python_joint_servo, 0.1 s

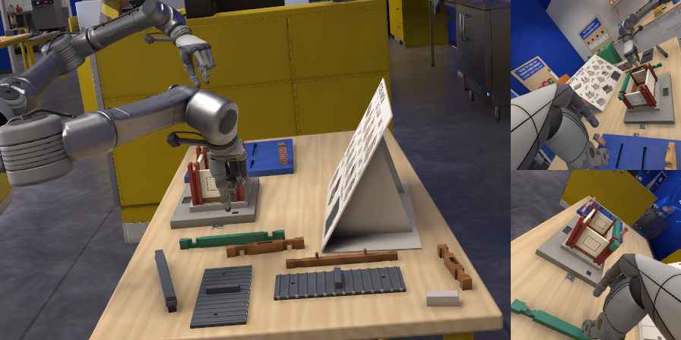R joints 80 63 -70 99 115 -58 -33, 661 -174 73, 0 0 -100, 18 98 0, 24, tips 14 22 134, 16 79 135, 7 47 80, -11 43 71. L joints 63 97 -43 97 136 -62 -38, 598 423 239, 16 -23 -96, -56 78 -28, 22, tips 14 -24 134, 17 -78 135, 7 -47 80, -11 -43 71. Torso joints 526. Base. Camera 724 -1599 536, 0 96 -27, 99 -3 -11
right.servo_j([1.404, 1.106, -1.219, 1.722, 2.007, -1.007, -0.574])
right.gripper.move(0.024)
right.move_thumb(0.014, 0.022, 0.134)
right.move_index(0.016, 0.079, 0.135)
right.move_middle(0.007, 0.047, 0.080)
right.move_ring(-0.011, 0.043, 0.071)
left.servo_j([1.104, 1.691, -0.743, 1.698, 2.367, -1.075, -0.655])
left.gripper.move(0.022)
left.move_thumb(0.014, -0.024, 0.134)
left.move_index(0.017, -0.078, 0.135)
left.move_middle(0.007, -0.047, 0.080)
left.move_ring(-0.011, -0.043, 0.071)
torso.move(0.526)
base.move(0.000, 0.000, 0.000)

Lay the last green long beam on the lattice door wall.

right.servo_j([1.350, 1.088, -1.194, 1.663, 2.056, -1.073, -0.746])
right.move_index(0.016, 0.078, 0.135)
left.move_index(0.016, -0.077, 0.135)
left.move_middle(0.006, -0.047, 0.080)
left.move_ring(-0.011, -0.043, 0.070)
